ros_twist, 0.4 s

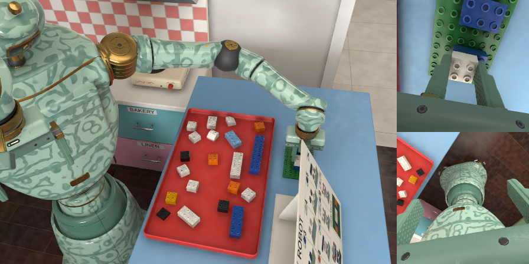R 404 -78 473, 0 0 -100, 0 -100 0, 110. L 471 605 49, 0 0 -100, 76 65 0, 30. Base. Camera 893 -48 964, -58 37 -73, 59 80 -6

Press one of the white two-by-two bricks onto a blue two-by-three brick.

right_twist: {linear: {x: 0.000, y: 0.000, z: 0.000}, angular: {x: 0.00, y: 0.00, z: 0.00}}
right_gripper: {position: 0.110}
left_twist: {linear: {x: 0.001, y: -0.001, z: -0.012}, angular: {x: 0.00, y: 0.00, z: 0.00}}
left_gripper: {position: 0.000}
cmd_vel: {linear: {x: 0.000, y: 0.000}, angular: {z: 0.000}}
